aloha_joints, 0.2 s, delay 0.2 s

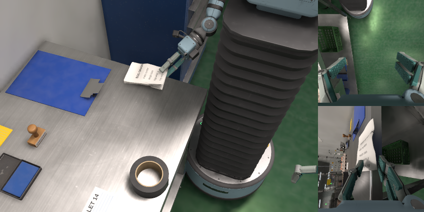R joints -55 2 113 -94 -29 6, 178 -327 11, 77 -47 -44, -50 0 -87, 40. L joints 66 0 45 0 -112 0, 552 212 194, 0 0 -100, 0 100 0, 120. Torso joints 487. Camera 965 -44 938, -54 -21 -81, -37 93 0
[1.156, 0.001, 0.792, 0.000, -1.948, -0.001, 1.00, -0.963, 0.029, 1.964, -1.633, -0.500, 0.096, 0.33, 0.487]

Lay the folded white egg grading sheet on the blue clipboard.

[1.157, 0.000, 0.791, -0.001, -1.948, -0.001, 1.00, -0.969, 0.046, 1.980, -1.599, -0.505, 0.074, 0.13, 0.487]
